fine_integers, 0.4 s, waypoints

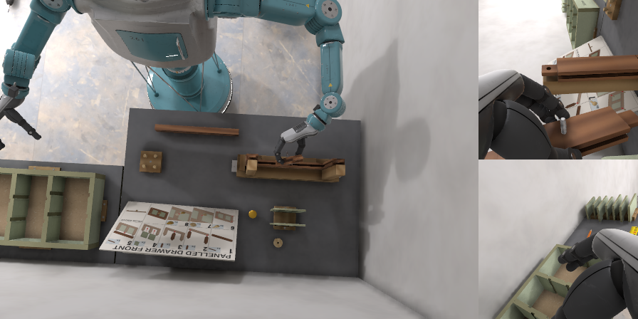R 486 -339 1165, 78 29 -55, 26 -96 -13, 96, tips 15 -12 123, 21 106 124, 4 106 125. L 478 454 1021, 79 -6 -62, -13 96 -26, 32, tips 15 -23 124, 24 -71 126, 7 -69 125. Base. Camera 637 298 2244, -12 0 -99, -5 100 0
48614,-33935,116513,-25574,-2576,-13439,9600,1502,-1201,12308,2122,10564,12425,404,10633,12533,47836,45388,102088,-2919,22253,-2298,3172,1455,-2308,12415,2402,-7071,12564,651,-6889,12483,0,0,0

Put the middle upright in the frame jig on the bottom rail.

48617,-33939,116503,-25584,-2570,-13437,9600,1500,-1198,12309,2123,10560,12426,403,10630,12534,46503,47602,98877,622,22660,-776,1694,1756,-4608,11815,2232,-5638,12182,592,-5925,12136,-1,-8,-2
